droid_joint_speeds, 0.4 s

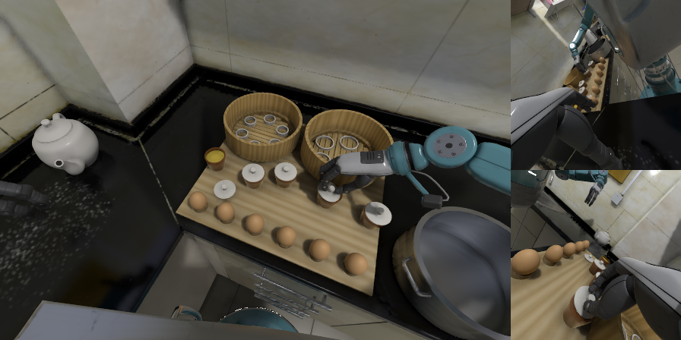R joints 67 57 -78 104 112 -43 -53, 442 -142 78, -1 26 -97, 18 95 25, 16, tips 15 31 124, 21 62 126, 4 61 125. L joints -32 54 68 127 113 -103 -52, 241 412 211, 1 0 -100, -37 93 0, 96, tips 15 12 123, 21 -106 124, 4 -106 125. Torso joints 289. Base. Head 6 54. Camera 148 8 534, 58 6 -81, 11 -99 0

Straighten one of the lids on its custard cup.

[-0.01, -0.01, 0.00, -0.01, 0.00, 0.00, -0.01, 0.93, 0.000, -0.002, 0.001, 0.000, -0.013, 0.000, 0.001, -0.010, 0.001, 0.00, 0.00, 0.00, 0.00, 0.00, 0.00, 0.00, 0.00, 0.000, 0.000, 0.000, 0.000, 0.000, 0.000, 0.000, 0.000, 0.000, 0.000, 0.000, 0.000, 0.000, 0.00, 0.00]
